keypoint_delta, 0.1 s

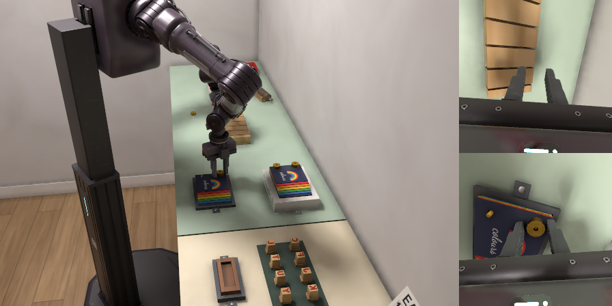R -47 870 1341, 0 100 0, 88 0 48, 33. L 13 788 1680, 46 85 25, 86 -50 12, 28. Base. Camera 913, -1 51 86, 100 2 0

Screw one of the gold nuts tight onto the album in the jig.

R502501501516499482482499519 L500500500 B500500500
